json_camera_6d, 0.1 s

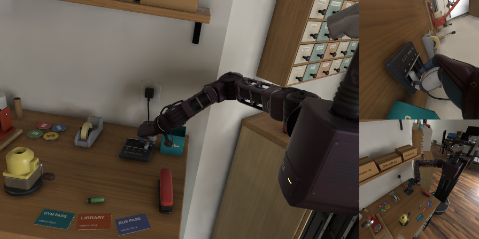R -122 88 1055, -7 59 80, -98 -17 4, 4, tips 14 26 104, 14 49 105, 5 37 55, -8 35 49, -18 34 45. Camera 608, 14 -88 -45
{"arm": {"position": [-0.122, 0.088, 1.055], "rotation": [-0.163, 0.789, -0.592, -0.984, -0.173, 0.040], "gripper": 0.004, "thumb": [0.014, 0.026, 0.104], "index": [0.014, 0.049, 0.105], "middle": [0.005, 0.037, 0.055], "ring": [-0.008, 0.035, 0.049], "little": [-0.018, 0.034, 0.045]}}

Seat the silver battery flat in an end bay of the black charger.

{"arm": {"position": [-0.122, 0.088, 1.055], "rotation": [-0.163, 0.789, -0.593, -0.984, -0.174, 0.039], "gripper": 0.002, "thumb": [0.013, 0.026, 0.104], "index": [0.014, 0.050, 0.105], "middle": [0.005, 0.037, 0.055], "ring": [-0.008, 0.035, 0.049], "little": [-0.018, 0.034, 0.045]}}
